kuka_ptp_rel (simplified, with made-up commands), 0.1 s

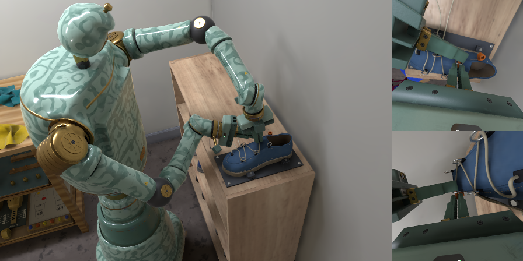R joints 45 -4 -75 84 -11 -88 11, 541 103 103, 97 9 -21, -20 -9 -98, 5. L joints 108 10 -121 75 124 -77 16, 556 74 111, 14 5 -99, 90 40 15, 5. Torso joints 387. Base. Camera 534 -793 1016, -16 69 -70, 99 13 -9

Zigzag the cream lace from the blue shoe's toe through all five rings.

R: GRIP(0.0)
L: PTP_REL {A1 0.05, A2 0.11, A3 0.00, A4 0.21, A5 -0.04, A6 0.05, A7 0.07}
L: GRIP(15.9)
